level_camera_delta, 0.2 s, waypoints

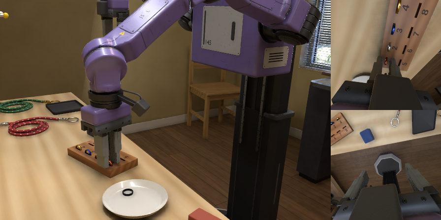R -143 113 956, 0 100 0, -52 0 85, 94. L -117 321 634, 0 100 0, 67 0 75, 20. Camera 353, 1 31 95, 100 -2 0

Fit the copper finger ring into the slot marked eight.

R500500500 L500500501500500500482
